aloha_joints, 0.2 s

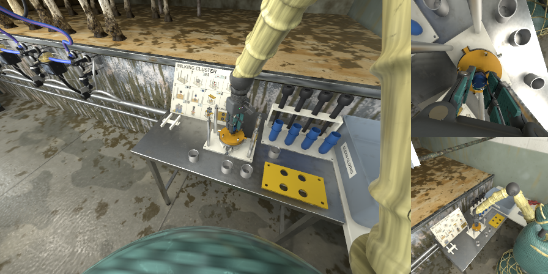R joints 147 -8 11 109 1 -37 164, 692 -69 137, 0 0 -100, -48 88 0, 29. Torso joints 553. Camera 131 8 623, 70 7 -71, 10 -100 0
[2.561, -0.144, 0.193, 1.902, 0.021, -0.642, 2.863, 0.26, 0.553]

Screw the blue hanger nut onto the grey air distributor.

[2.561, -0.144, 0.193, 1.901, 0.021, -0.642, 2.863, 0.19, 0.553]
